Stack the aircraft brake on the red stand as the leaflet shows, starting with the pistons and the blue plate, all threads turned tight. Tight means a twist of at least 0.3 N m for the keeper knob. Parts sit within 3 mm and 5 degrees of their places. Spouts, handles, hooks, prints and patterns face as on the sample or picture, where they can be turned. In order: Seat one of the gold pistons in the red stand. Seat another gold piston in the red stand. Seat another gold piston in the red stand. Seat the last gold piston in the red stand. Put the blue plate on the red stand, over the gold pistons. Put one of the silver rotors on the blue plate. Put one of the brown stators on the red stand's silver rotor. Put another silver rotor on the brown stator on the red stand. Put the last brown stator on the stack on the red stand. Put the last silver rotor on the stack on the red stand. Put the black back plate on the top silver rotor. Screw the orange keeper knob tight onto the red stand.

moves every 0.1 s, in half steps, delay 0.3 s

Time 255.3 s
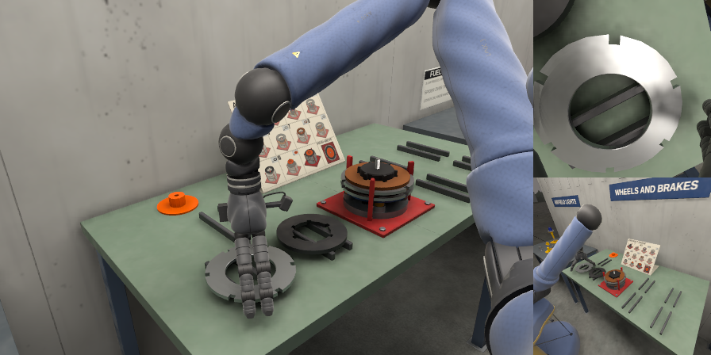C525 R484627416502599489515489402152t500382657i515608668m485608668e577498465

Ri500495503
hold
hold
Rt500503503i500495500m500495500
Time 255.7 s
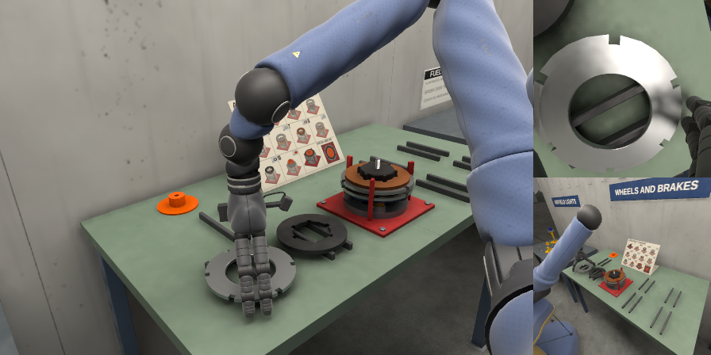C525 R484627416502599489515489402152t500382657i515594676m485594676e577498465

Rt500504504i500495500
Rt500504504m500496500
Rt500505504i500496499m500496499
Rt500505505i500496500m500496500
Rt500500501i500496500m500496500
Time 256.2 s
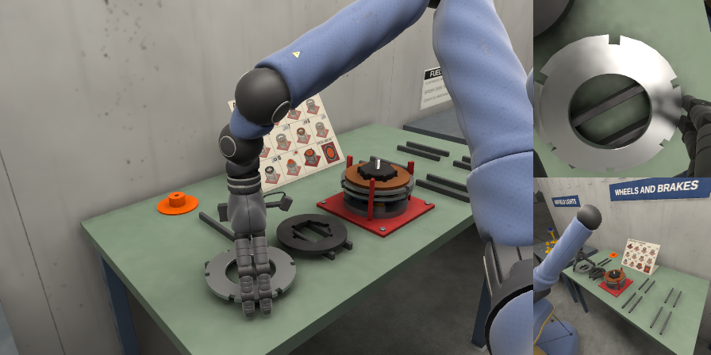C525 R484627416502599489515489402152t500384659i515586679m485586679e577498465

Rt500501500i500499500m500499500
Rt500511506i500491503m500491503
Rt500522511i500482504m500482504
Rt500529514i500474505m500474505
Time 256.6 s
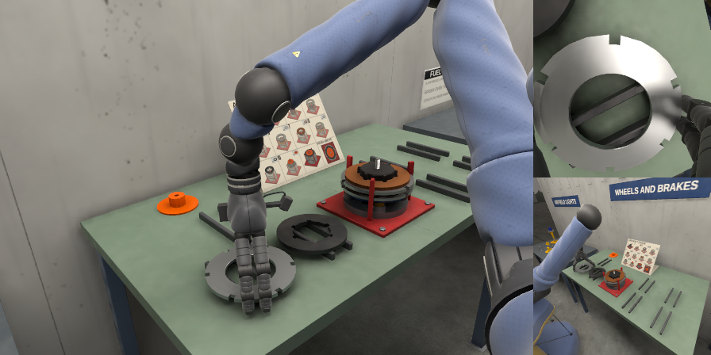C525 R484627416502599490515490402152t500386662i515583678m485583678e577497465

Rt500527513m500474504
R501498496500498500500t500528513i500474504m500473504
hold
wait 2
Ri500490501m500490501
